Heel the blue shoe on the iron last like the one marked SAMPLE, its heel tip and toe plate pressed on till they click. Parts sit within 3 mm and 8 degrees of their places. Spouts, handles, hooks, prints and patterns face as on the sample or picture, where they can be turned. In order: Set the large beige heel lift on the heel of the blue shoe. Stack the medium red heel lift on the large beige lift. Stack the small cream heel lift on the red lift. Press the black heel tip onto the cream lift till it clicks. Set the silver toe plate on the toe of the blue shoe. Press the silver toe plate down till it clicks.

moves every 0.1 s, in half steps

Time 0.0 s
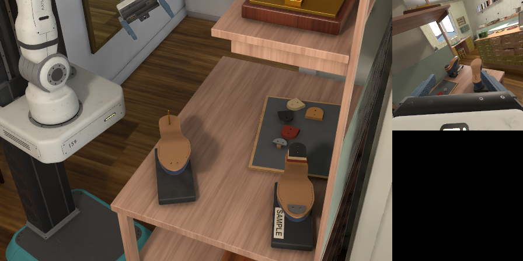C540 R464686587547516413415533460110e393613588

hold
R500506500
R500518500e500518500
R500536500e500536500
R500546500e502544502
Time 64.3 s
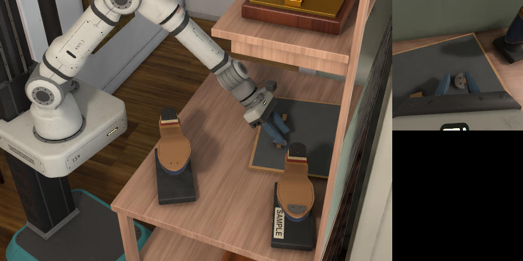C540 R555756547563572470456501410037e449651571

R496506499498500502500
R496508497
R498510500500500500500
R498510500
R500510500
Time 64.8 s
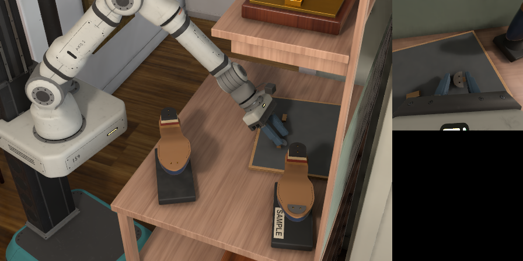C540 R555758547562572469456500410037e450652571

R500508500
R500508500
R500508500
hold
R500500500
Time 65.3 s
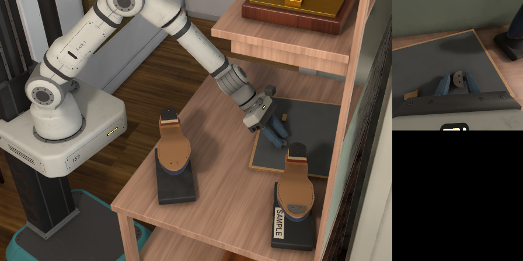C540 R555760547563572469456500410037e451653571

hold
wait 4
R500498500
R500498500500500500463
hold
hold
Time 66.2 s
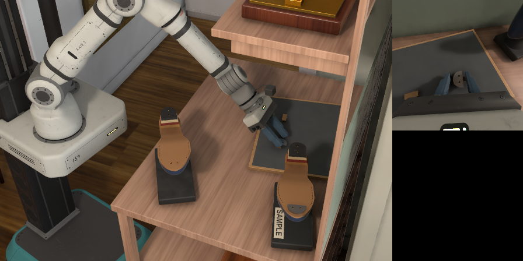C540 R555760547562572469456500410036e451653571

hold
hold
hold
hold
hold
R500492500
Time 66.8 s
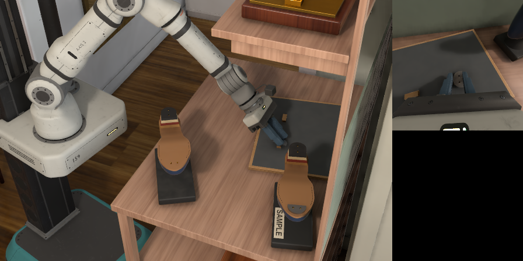C540 R555760547562572469456500410023e451653571

R498484500
R496466497500502498500
R493448493501508496500
R481440479499520496500
R467444466499532494500
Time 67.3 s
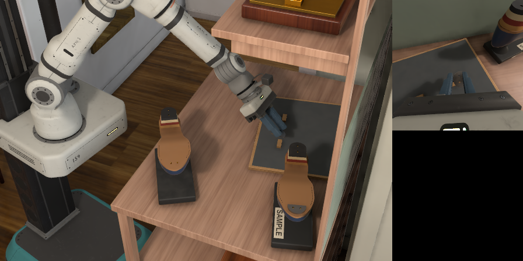C540 R552748544561570463447501415023e445648572

R462454461501536494500
R462462461501538494500
R463470464499538494500
R465474466499538496500
R465476466501538496500
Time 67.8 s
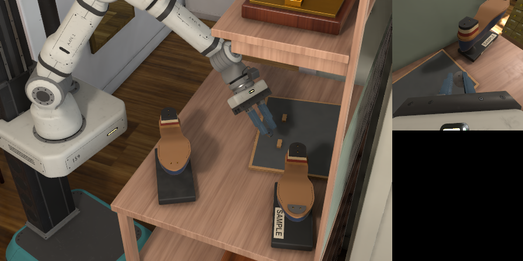C540 R542739534548567444421505439023e439644573

R465480468501538496500
R467482468501538496500
R468482470501538496500
R468484470501538496500
R468486472503538496500
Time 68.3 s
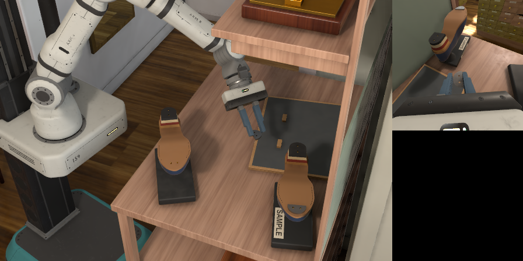C540 R534734526530567432406509468023e439644573

R468486472503538496500
R468486474501538496500
R470486475501538496500
R469488477503538496500
R467488476502538498500
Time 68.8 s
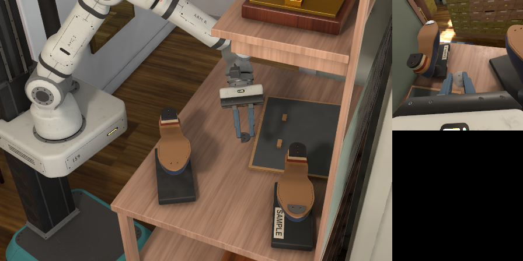C540 R524731518504568427401514507023e441645571

R469486477502538498500
R471488477503538496500
R469488479503538496500
R469488479502538498500
R469488479502538498500
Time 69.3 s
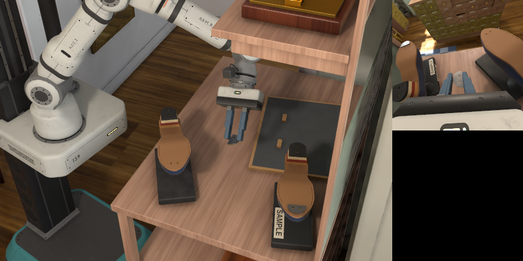C540 R517728512482570431409515538023e444648567

R469488479502538498500
R469486481502538498500
R469486481504538501500
R471488479504538501500
R469488479504538499500
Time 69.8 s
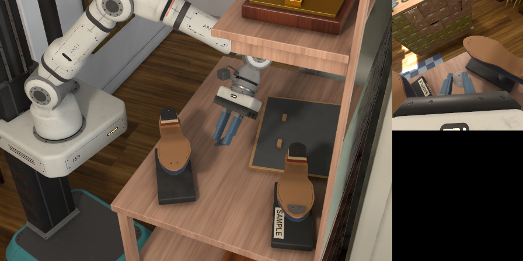C540 R508724506458572445431514571023e447651561

R467488480506538499500
R467486478506538501500
R467486476506536503500
R465488476506536503500
R463488476506538501500
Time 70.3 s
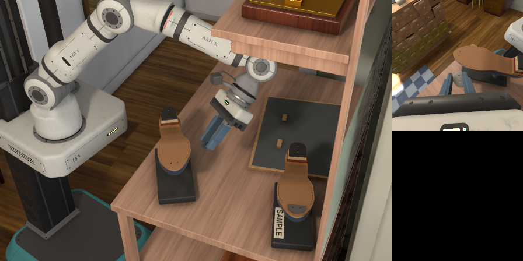C540 R499721500442574468461509592023e449655553

R462490473508538503500
R460494471507536505500
R467504476507528505500
R476516484507522507500
R487516494505514507500
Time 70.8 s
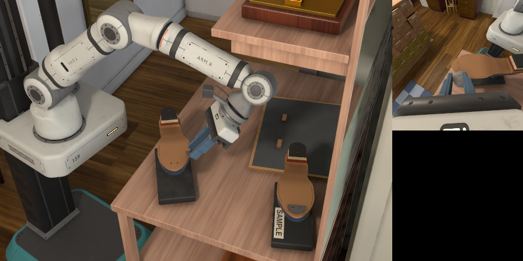C540 R490722494432572490487501599023e450660543

R494512497503506505500
R498504502
hold
hold
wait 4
R490500498
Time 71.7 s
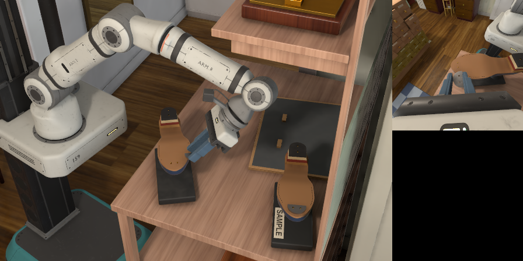C540 R490723494431572492488500599023e450661542

R478500496
R464500496500502500500
R454500494
R456502495
R466504496
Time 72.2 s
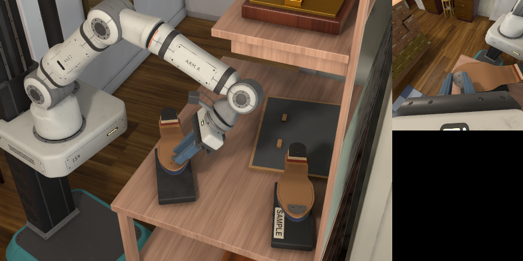C540 R480723492431572493489500599023e444656542

R484506497
R494506499
hold
R500500500
hold
hold
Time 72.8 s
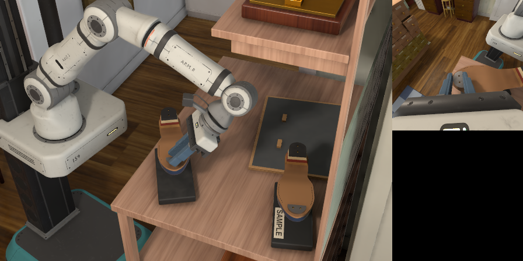C540 R478725492431572492489500599023e443654542

R500502500
R500504500
R500504500
R500504502
R500506502
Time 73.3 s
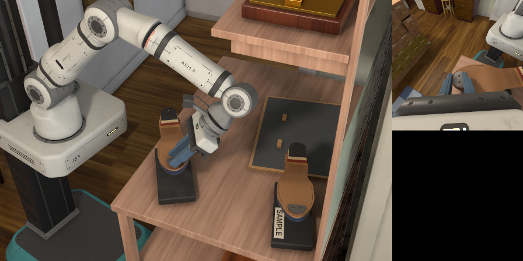C540 R478726492431572492489500599023e443655542

R500506500
hold
R500504500
R502506500
R502510500
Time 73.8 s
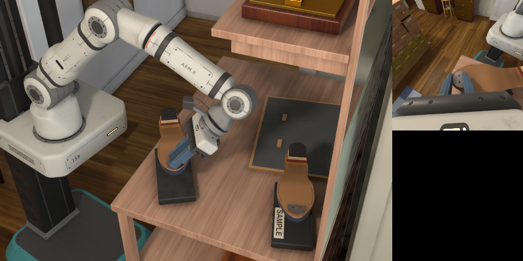C540 R478727492431572492489500599023e443655542

R502514500502500498500
R502520500
R502524500
R504528501504500499500
R504532499
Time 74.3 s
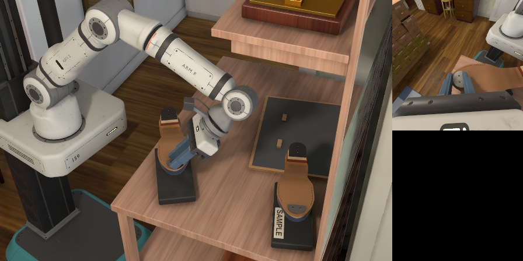C540 R478727492430571493489499599024e444656541

R504536499
R504538499505498497500
hold
hold
R502528500505500497500
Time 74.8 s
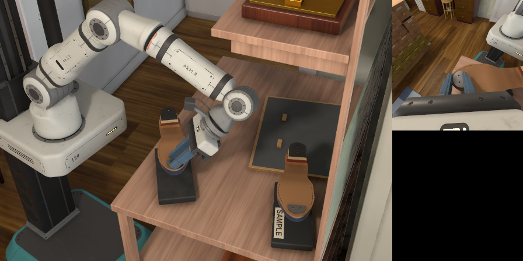C540 R478727492429570492489500599023e445657541

R502518500503500496500
R500510500500500498500
R500502500500500500510
R500500500500500500508
hold
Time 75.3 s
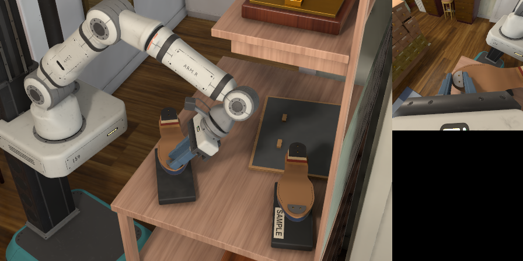C540 R478727492429570492489500599027e444656542

hold
R500498500
R500490498
R498484500
R498486502
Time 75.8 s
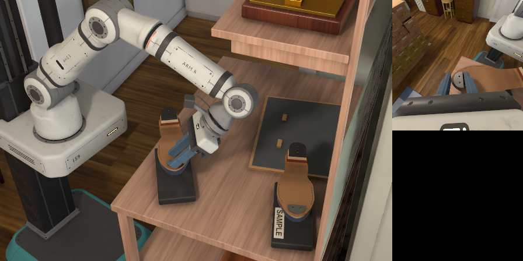C540 R478725492430571492489500599031e444655542

R500490502
hold
hold
R500500500500500500469
hold
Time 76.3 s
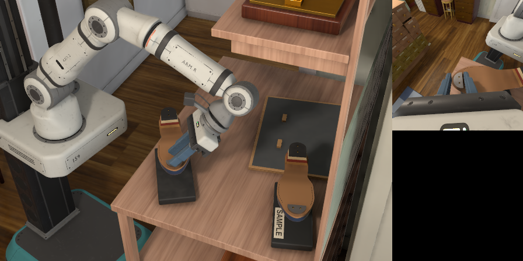C540 R478724492430571492489500599029e443655542

hold
hold
hold
hold
hold
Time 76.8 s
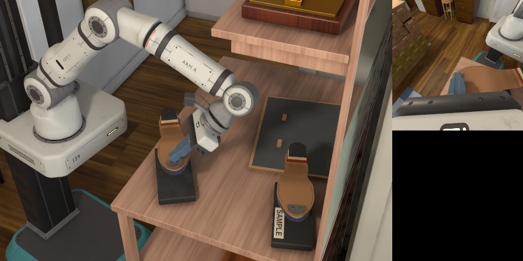C540 R478724492430571492489500599000e443655542

R500506500
R500512500
R500514500
R500514500502500500500
R500514500
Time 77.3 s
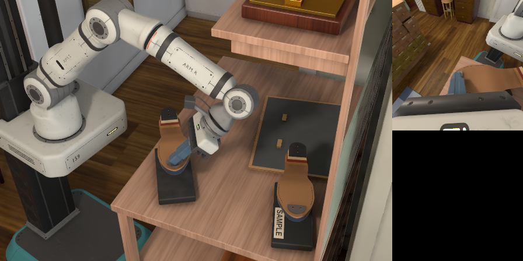C540 R478726492429570492489500599000e444656542

R500520500
R502524500502500498500
R502528500
R502528500
hold
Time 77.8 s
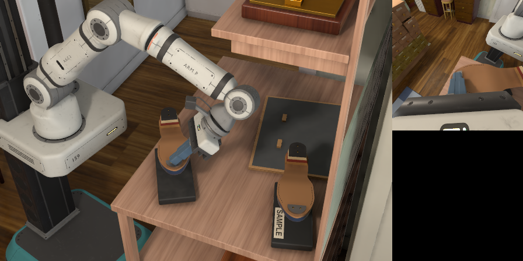C540 R479726492429570492489500599000e445656541

hold
R498520500
R500514500502500498500
R500506500500500500500
R498498500
R498482502
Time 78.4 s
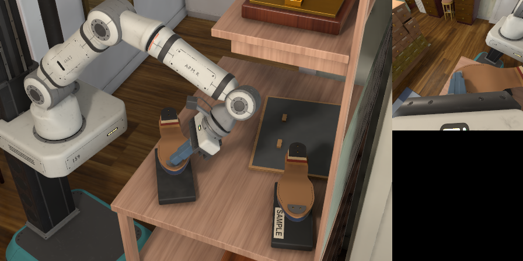C540 R479726492428569492489500599000e445656541

R495462507
R486446526
R474440544500500500540
R469444554500500500540
R469456552500500500540
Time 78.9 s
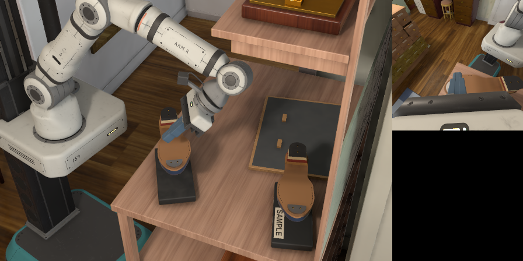C540 R474713500429570492489500599001e437648548

R478472537500500500540
R488484522500502500540
R496494510500502500540
R500498502500500500540
R498500500502500500540
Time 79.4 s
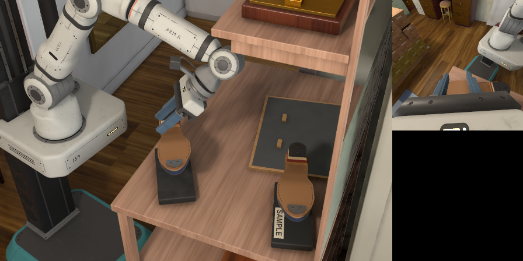C540 R471708506429570492489500599046e433643552

R498500498502500500534
hold
hold
hold
hold
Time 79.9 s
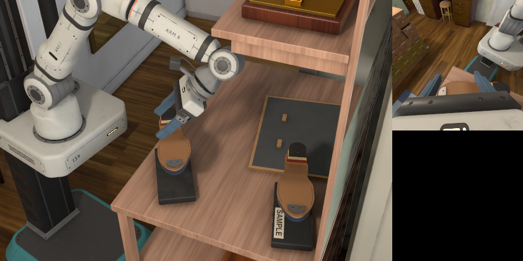C540 R470709505429570493489499599080e433644552

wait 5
R500500502
hold
R500500500
hold
hold
hold
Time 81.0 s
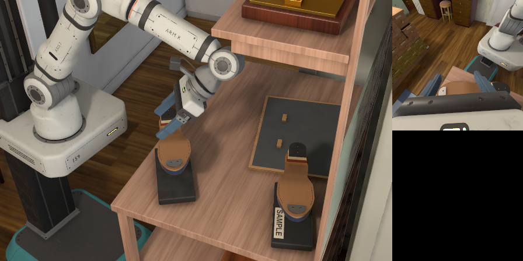C540 R471709505429570493489499599080e433644552

done
